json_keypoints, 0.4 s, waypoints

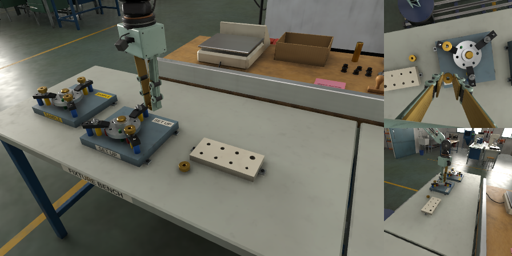R 869 308 152, -1 -1 -100, 30 95 -2, 32. Base. Camera 287 -204 579, 69 43 -58, 50 -86 -5
{"arm": {"points": [869.7, 309.3, 272.2, 860.8, 282.9, 152.6, 876.5, 332.6, 151.8]}, "base": [0.0, 0.0, 0.000]}

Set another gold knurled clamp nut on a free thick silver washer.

{"arm": {"points": [893.1, 391.6, 268.6, 895.1, 370.6, 148.6, 889.7, 412.3, 148.6]}, "base": [0.0, -0.1, 0.000]}
